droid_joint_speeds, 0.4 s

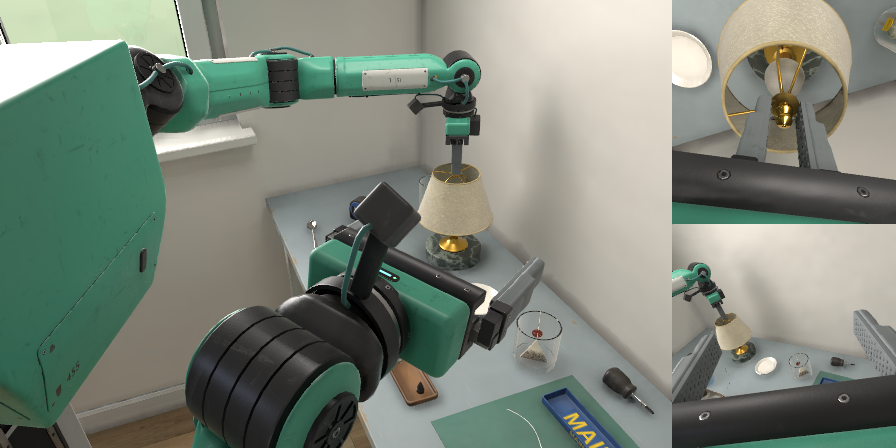R joints 29 12 -13 137 -123 74 1, 495 -31 534, 49 86 -12, 86 -50 -10, 110. L joints 37 73 -35 70 -104 88 167, 526 713 239, 0 -1 -100, 5 100 -1, 21. Torso joints 762. Base. Camera 475 -404 786, -17 83 -53, 98 16 -8

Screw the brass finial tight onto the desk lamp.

[0.00, 0.00, 0.00, 0.00, 0.00, 0.00, 0.00, 0.00, 0.01, 0.00, 0.00, 0.00, 0.00, 0.01, 0.00, 0.93, 0.000, 0.000, 0.000, 0.000]
